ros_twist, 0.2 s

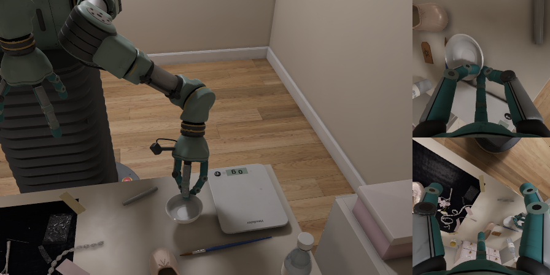R 447 78 273, 0 0 -100, 0 100 0, 142, tips 0 -82 147, 71 41 147, -71 41 147. L 528 385 50, 45 -16 -88, -70 -67 -24, 0, tips 0 5 146, 10 -6 146, -6 -4 146. Camera 1164 290 761, -75 16 -64, 19 98 3

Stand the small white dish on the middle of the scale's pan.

right_twist: {linear: {x: 0.000, y: 0.000, z: 0.000}, angular: {x: 0.00, y: 0.00, z: 0.00}}
right_gripper: {position: 0.142}
right_thumb: {thumb_x: 0.000, thumb_y: 0.000, thumb_z: 0.000}
right_index: {index_x: 0.000, index_y: 0.000, index_z: 0.000}
right_middle: {middle_x: 0.000, middle_y: 0.000, middle_z: 0.000}
left_twist: {linear: {x: -0.029, y: 0.182, z: 0.074}, angular: {x: 0.00, y: 0.01, z: 0.04}}
left_gripper: {position: 0.007}
left_thumb: {thumb_x: 0.000, thumb_y: 0.000, thumb_z: 0.000}
left_index: {index_x: 0.000, index_y: 0.000, index_z: 0.000}
left_middle: {middle_x: 0.000, middle_y: 0.000, middle_z: 0.000}
